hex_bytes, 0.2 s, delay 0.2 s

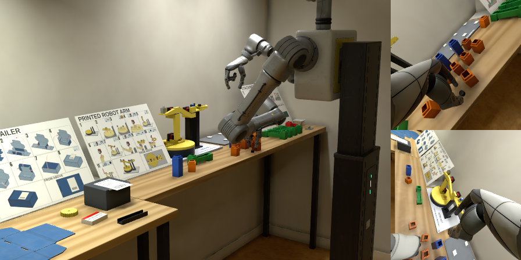R 189 282 2496, 1 100 0, -99 0 -13, 22, tips 14 24 134, 16 78 135, 7 46 80, -11 43 71. L 278 567 2452, 0 100 -1, 59 0 -81, 16, tips 15 -28 134, 16 -73 136, 7 -47 80, -11 -43 72. Base. Camera 604, 0 20 98, 100 0 0

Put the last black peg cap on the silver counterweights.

800800800800800800C878008008008008008008008008008008008007FB7FF857800800800DA7800800800800800800800800800800800800800800800
